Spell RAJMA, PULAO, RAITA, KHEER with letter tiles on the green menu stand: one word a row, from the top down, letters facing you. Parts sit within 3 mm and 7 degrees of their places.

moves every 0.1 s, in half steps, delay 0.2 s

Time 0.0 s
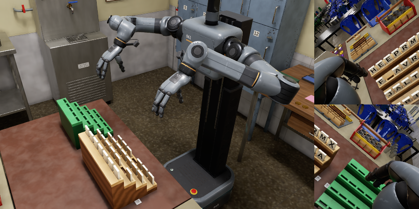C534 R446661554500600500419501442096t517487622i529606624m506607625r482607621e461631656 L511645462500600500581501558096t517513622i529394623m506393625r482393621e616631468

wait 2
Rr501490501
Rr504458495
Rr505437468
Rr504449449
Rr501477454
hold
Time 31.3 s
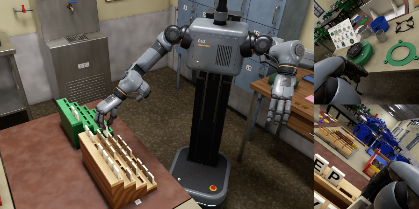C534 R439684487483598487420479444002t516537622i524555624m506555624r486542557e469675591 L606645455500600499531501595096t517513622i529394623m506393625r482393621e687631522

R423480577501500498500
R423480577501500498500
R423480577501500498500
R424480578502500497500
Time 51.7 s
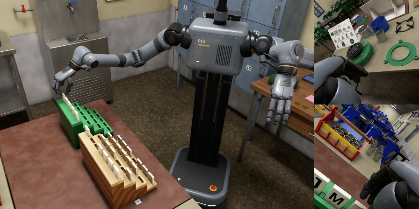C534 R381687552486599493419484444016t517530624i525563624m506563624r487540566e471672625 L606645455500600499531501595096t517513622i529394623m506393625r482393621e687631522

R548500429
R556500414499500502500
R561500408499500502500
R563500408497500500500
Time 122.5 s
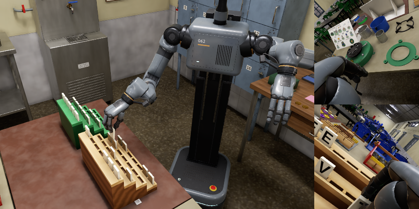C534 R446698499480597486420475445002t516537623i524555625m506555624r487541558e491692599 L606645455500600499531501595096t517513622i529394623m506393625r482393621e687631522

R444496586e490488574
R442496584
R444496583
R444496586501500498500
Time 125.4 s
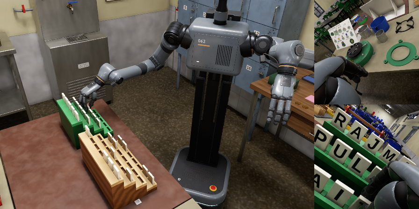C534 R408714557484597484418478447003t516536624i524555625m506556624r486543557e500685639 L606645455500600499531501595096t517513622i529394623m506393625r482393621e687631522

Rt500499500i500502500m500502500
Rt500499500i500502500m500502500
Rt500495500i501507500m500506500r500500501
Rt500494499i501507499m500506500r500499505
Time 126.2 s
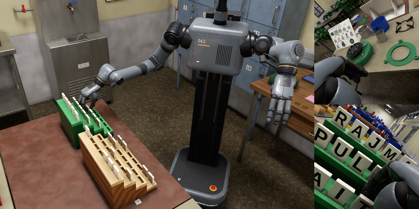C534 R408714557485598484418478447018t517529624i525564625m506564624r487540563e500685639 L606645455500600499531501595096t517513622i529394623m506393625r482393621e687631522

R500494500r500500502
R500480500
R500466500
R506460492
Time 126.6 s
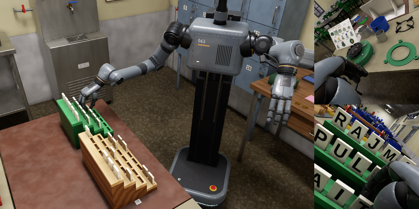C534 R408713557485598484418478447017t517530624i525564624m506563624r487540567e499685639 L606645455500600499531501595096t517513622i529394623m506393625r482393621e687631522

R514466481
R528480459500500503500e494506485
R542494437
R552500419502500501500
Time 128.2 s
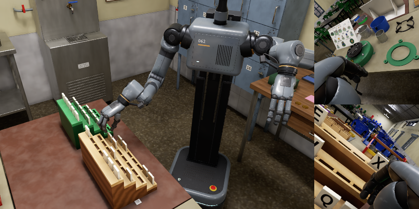C534 R446707500478597486419474446017t517530624i525564624m506563624r487540567e499696601 L606645455500600499531501595096t517513622i529394623m506393625r482393621e687631522

R500504500
hold
hold
R497514500502500501500
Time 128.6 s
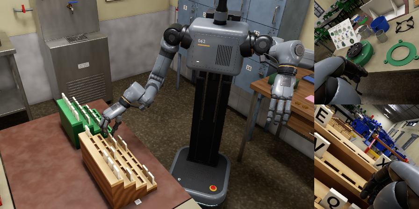C534 R446708500478597486420474446017t517530624i525564624m506563624r487540567e500696601 L606645455500600499531501595096t517513622i529394623m506393625r482393621e687631522

R497526500t500503500i500498500m500498500
R499530502t500505500i500496500m500495500
R500528500
R500516500t500505500i500496500m500495500
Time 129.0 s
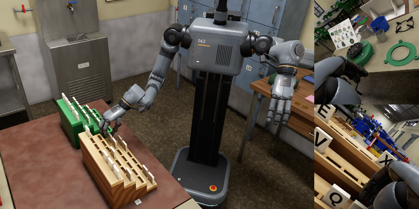C534 R446713500478597487420475446011t517533624i525561624m506560625r487540567e500696602 L606645455500600499531501595096t517513622i529394623m506393625r482393621e687631522

Rt500504500i500496500m500495500
R500500500t499500500i500496500m500495500
R500498500t500499500m500501500
R500492500t502515495i500495498m500494497r500500499
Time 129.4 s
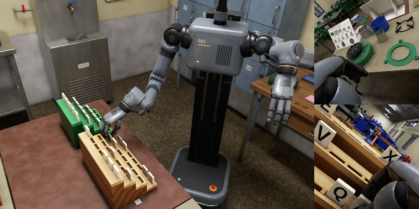C534 R446714500478597487420474446006t517535624i524558625m506557625r487540567e501696602 L606645455500600499531501595096t517513622i529394623m506393625r482393621e687631522

R500480500t504530487i499489495m500488493r500500497
R499462502t506538480i499484492m500482490
R495446506t505536481i499483492r500500497
R485446521500498500500r500500497
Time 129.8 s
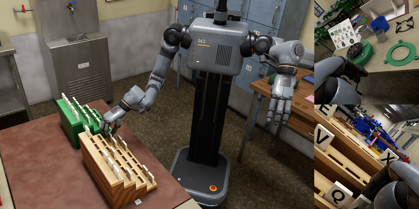C534 R446708500478597487420474446002t517538623i524557624m506556624r487540564e500696601 L606645455500600499531501595096t517513622i529394623m506393625r482393621e687631522

R474454538t505534482r500500497
R462470559r500500497
R452484574500500497500
R446492582t506534482r500501497e490490564
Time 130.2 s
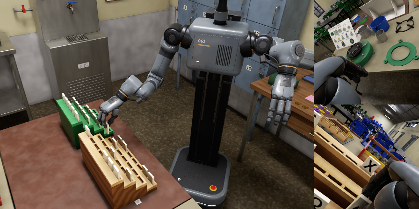C534 R440700508478597487420474445002t516538623i524557624m506556624r487540561e498695605 L606645455500600499531501595096t517513622i529394623m506393625r482393621e687631522

R445494584
R445494584501498498500
R444494586r500501499
R445494584
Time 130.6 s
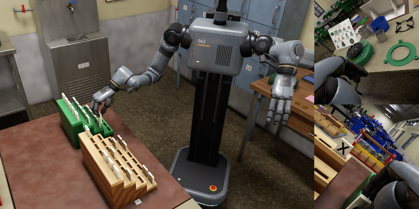C534 R427698529480597487420476445002t517538623i524557624m506556624r487541558e496692619 L606645455500600499531501595096t517513622i529394623m506393625r482393621e687631522

R445494584500500497500
R444492586
R444492586
R445494584500500500500
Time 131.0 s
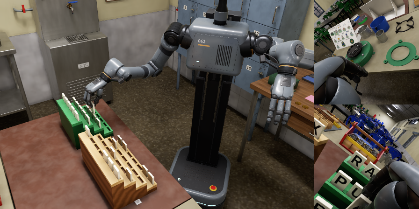C534 R417697545482597486420477444002t517538623i524557624m506556624r487542557e496688631 L606645455500600499531501595096t517513622i529394623m506393625r482393621e687631522

R446498582501500498500
R452512571501500498500
R463526557
R477540535500500500500
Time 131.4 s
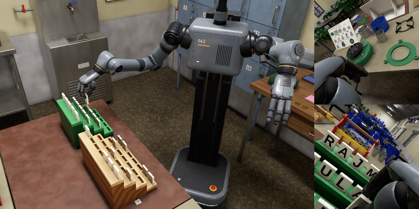C534 R406698562483598486420478444002t517538623i524557624m506556624r487542557e496683639 L606645455500600499531501595096t517513622i529394623m506393625r482393621e687631522

R489550519
R496544505
R500532500500500500500
R500518500
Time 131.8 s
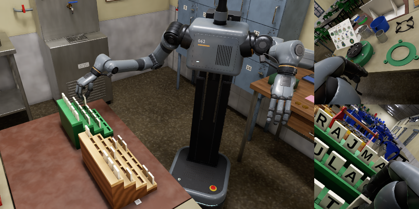C534 R402707568483598486420478444002t517538623i524557624m506556624r487542557e499684641 L606645455500600499531501595096t517513622i529394623m506393625r482393621e687631522

hold
hold
R501500498
hold
R500500500
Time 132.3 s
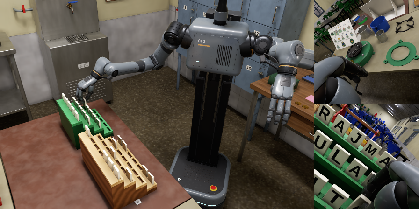C534 R402709568483598486420478444002t517538623i524557624m506556624r487542557e499684640 L606645455500600499531501595096t517513622i529394623m506393625r482393621e687631522

hold
R499504502500498500500
R497510500502496501500
R499514502
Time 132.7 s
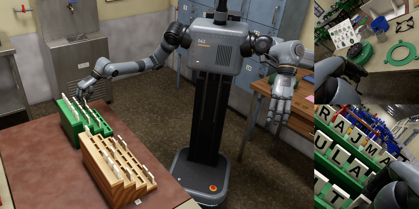C534 R402710567483598486421478443002t517538623i524557624m506556624r487542557e499684640 L606645455500600499531501595096t517513622i529394623m506393625r482393621e687631522

R500514500
R501516498
R500522500t504526488i499486494m500486493
R498514499t501509497i500495498m500495498
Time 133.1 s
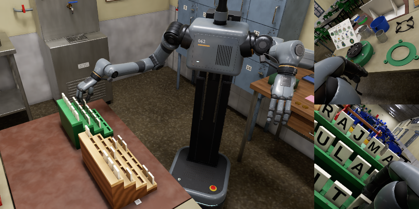C534 R402713567483598487421478442002t517538623i524557624m506556624r487542557e500684640 L606645455500600499531501595096t517513622i529394623m506393625r482393621e687631522

Rt500499500i500501500m500501500
Rt500499500i500501500m500501500
Rt500499500i500502500m500502500
Rt500499500i500502500m500502500
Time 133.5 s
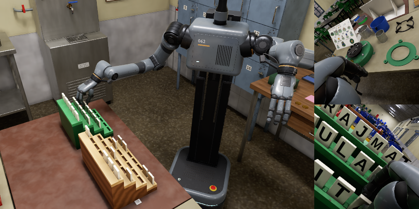C534 R402714567483598487421478442006t517536623i525559624m506558625r487542557e500685640 L606645455500600499531501595096t517513622i529394623m506393625r482393621e687631522

Rt500495500i500505500m500505500r500499501
Rt500494500i500505500m500505500r500499505
Rt500496500i500503500r500499505
Rr500499506
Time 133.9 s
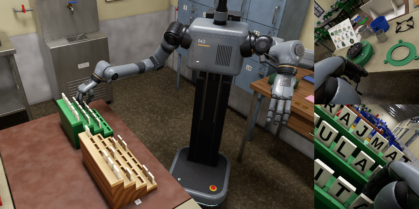C534 R402715567483598487421478442014t517532623i525563624m506562625r487541559e500685640 L606645455500600499531501595096t517513622i529394623m506393625r482393621e687631522

Rr500499505
hold
R500494500r500500502
R500480500
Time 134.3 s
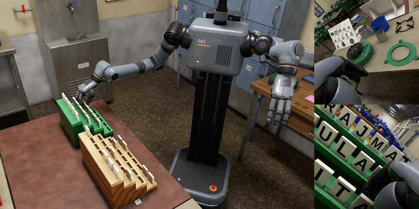C534 R402715567483598487421478442017t517530623i525564624m506563625r487540566e500685640 L606645455500600499531501595096t517513622i529394623m506393625r482393621e687631522

R502466501
R508462493
R518466483
R535482463
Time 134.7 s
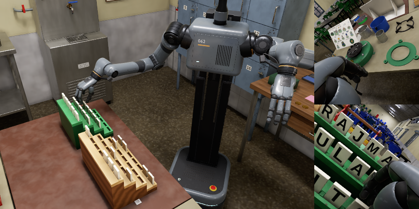C534 R403709567483598487421478442017t517530623i525564624m506564625r487540566e499684641 L606645455500600499531501595096t517513622i529394623m506393625r482393621e687631522

R552498444499502502500
R564506428
R572506419
R575506419500502500500
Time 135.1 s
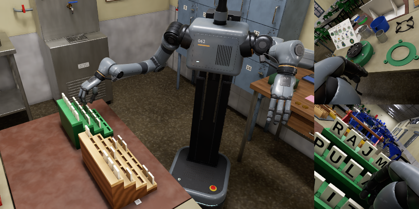C534 R415707553482597486421477443017t517530623i525564624m506564625r487540566e503688636 L606645455500600499531501595096t517513622i529394623m506393625r482393621e687631522

R575508419500502503500
R574508418e523522455
R574506418500502500500e520520453
R575506419500502500500
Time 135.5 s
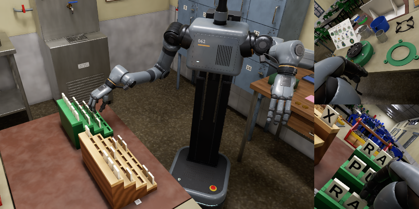C534 R431708535480597487421476444017t517530623i525564624m506564625r487540566e508694626 L606645455500600499531501595096t517513622i529394623m506393625r482393621e687631522

R575506419499502502500e508514459
R574508420e492506467
R573508422e499508457
R560512432500500500500e501506458
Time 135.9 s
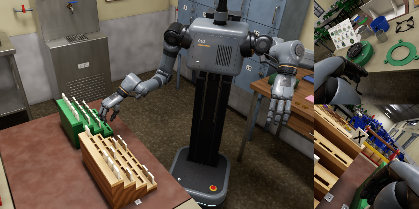C534 R445710519479597487420475446017t517530623i525564624m506564625r487540566e510697616 L606645455500600499531501595096t517513622i529394623m506393625r482393621e687631522

R549518444499500502500e486500475
R532528467e486498492
R516536485
R504530495
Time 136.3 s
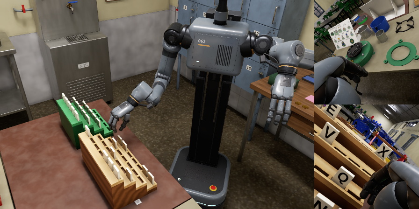C534 R456714507478596486420474446017t517530623i525564624m506564625r487540566e509698610 L606645454500600499531501595096t517513622i529394623m506393625r482393621e687631522

R501518498
R500508500
hold
hold
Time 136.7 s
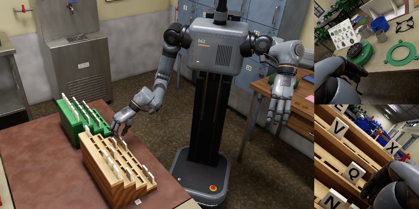C534 R457718506478597486420474446017t517530623i525564624m506564625r487540566e510698611 L606645455500600499531501595096t517513622i529394623m506393625r482393621e687631522

hold
R499512502501502498500
R497524500t500502500i500499500m500497500
R497528500t500504500i500496500m500495500
R499528502m500495500
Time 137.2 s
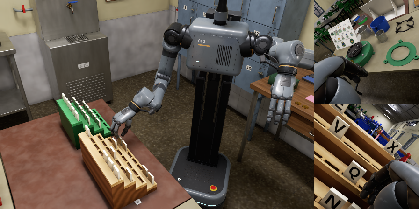C534 R456720507478597487419475446017t517530623i525564624m506564625r487540566e510698611 L606645455500600499531501595096t517513622i529394623m506393625r482393621e687631522

R500518500t500503501i500496501m500495500
Rt500503500i500496500m500495500
Rt500504500i500495500m500495500
R501498498t500500499i499494500m500499500
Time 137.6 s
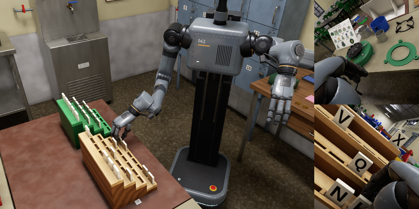C534 R456725507478597487419475446008t517534624i525560625m506558625r487540566e511698611 L606645455500600499531501595096t517513622i529394623m506393625r482393621e687631522

R500492500i500496500m500500499
R500486500t502515495i500494497m500492496r500500499
R499476502t504530488i499489494m500486493r500500497
R499470504t506539481i499484492m500482490
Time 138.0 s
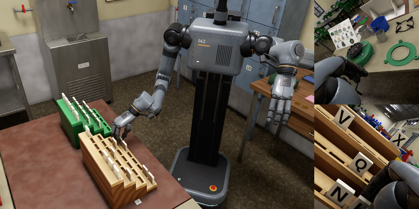C534 R456723507478597487419475446005t516534623i524555625m506555624r487540566e511698611 L606645455500600499531501595096t517513622i529394623m506393625r482393621e687631522

R492476514t505536482i499483492r500500497
R481488529501498498500m500482490r500500497
R466496549e487490545
R454498568500498497500r500500497e486484562
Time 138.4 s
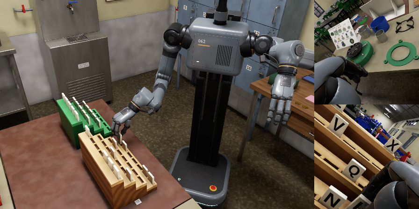C534 R455719509479597487419475446002t517537623i524556624m506555624r487540563e510698613 L606645455500600499531501595096t517513622i529394623m506393625r482393621e687631522

R449500579498498496500e490480570
R449500582498498496500i499482491r500501497
R454500573500498497500
R463500557501498498500
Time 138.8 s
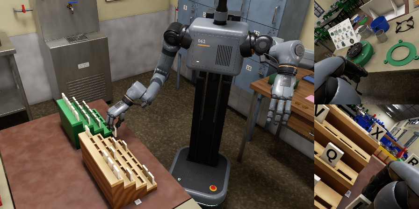C534 R444719526482597486420477445002t517537623i524556624m506555625r487541559e507693627 L606645455500600499531501595096t517513622i529394623m506393625r482393621e687631522

R477502535501498498500r500501499
R489504519
R495506506
R499506502
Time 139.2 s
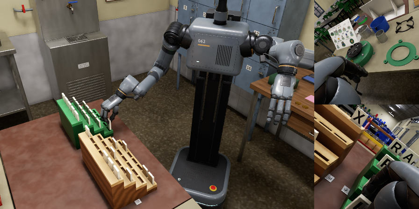C534 R439719535483598486420478443002t517537623i524556624m506555625r487542557e507690634 L606645455500600499531501595096t517513622i529394623m506393625r482393621e687631522

hold
hold
R500502500
hold
hold
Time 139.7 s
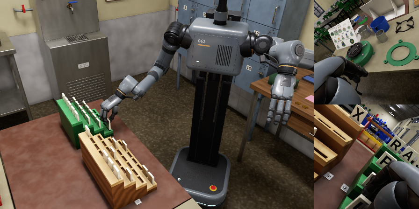C534 R438720535483598486420478443002t517537623i524556624m506555625r487542557e507690634 L606645455500600499531501595096t517513622i529394623m506393625r482393621e687631522

hold
R500500500504498501500
R499502502509494502500
R499504502
R500506500
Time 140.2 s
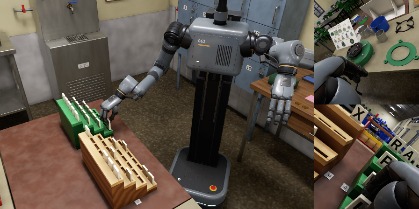C534 R438720535483598488421479442002t517537623i524556624m506555625r487542557e505690634 L606645455500600499531501595096t517513622i529394623m506393625r482393621e687631522

R500510500
R500512500
R500516500
R500518500t503527488i499486494m500486493r500501499
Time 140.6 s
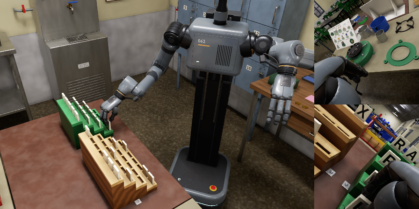C534 R438722535483598489422480441002t517537623i524556624m506555625r487542557e506690634 L606645455500600499531501595096t517513622i529394623m506393625r482393621e687631522

R500512500t501510497i500495498m500495498r500500499
R500504500t500499500i500501500m500501500r500499500
Rt500499500i500501500m500501500r500499501
Rt500499500i500502500m500502500
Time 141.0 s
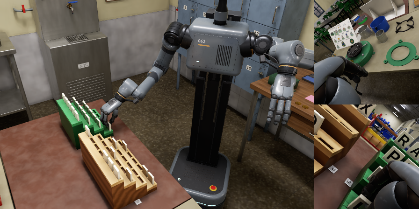C534 R438725535483598489422480441004t517536623i524557624m506555625r487542557e506690634 L606645455500600499531501595096t517513622i529394623m506393625r482393621e687631522

Rt500499500i500502500m500502500
Rt500495500i501506500m500507500r500500501
Rt500494500r500499505
Rt500497500i500503500r500499505
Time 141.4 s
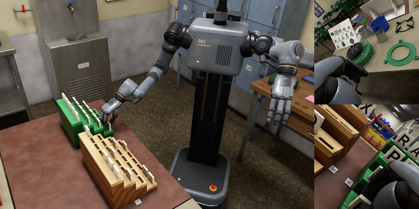C534 R438725535483598489422480441010t517533623i525560624m506559625r487542558e506690634 L606645455500600499531501595096t517513622i529394623m506393625r482393621e687631522

Rr500499506
Rr500500505
hold
R500494500r500500502
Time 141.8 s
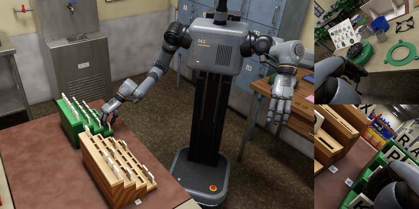C534 R438725535483598489422480441017t517530623i525563624m506564625r487540565e506690634 L606645455500600499531501595096t517513622i529394623m506393625r482393621e687631522

R500478500
R501462498
R503454492
R505454479
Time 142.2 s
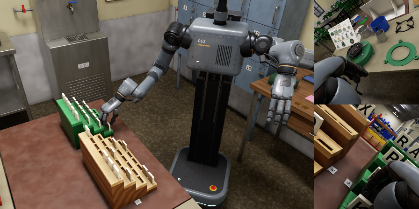C534 R438722535483598489422480441017t517530623i525563624m506564625r487540566e505690634 L606645455500600499531501595096t517513622i529394623m506393625r482393621e687631522

R510462453
R518470429500502500500e471514439
R522472414499502502500
R523470402
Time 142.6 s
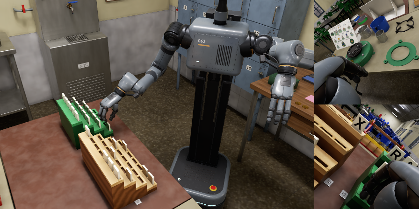C534 R440712526483598489422480441017t517530623i525563624m506564625r487540566e500692626 L606645455500600499531501595096t517513622i529394623m506393625r482393621e687631522

R525470399
R525468399499502502500
R525468402
R527468400
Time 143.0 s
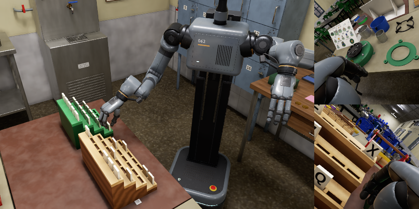C534 R445706504482598489421479442017t517530623i525563624m506564625r487540566e495694605 L606645455500600499531501595096t517513622i529394623m506393625r482393621e687631522

R525468402499502502500
R525468399e492478407
R525468399497500500500e493472408
R524468401497500500500e500468410
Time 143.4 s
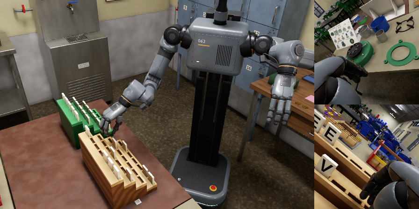C534 R450700484481597489421478443017t517530623i525563624m506564625r487540566e493691583 L606645455500600499531501595096t517513622i529394623m506393625r482393621e687631522

R527468400497502500500
R527468400
R525470402498500503500
R525470402498500503500
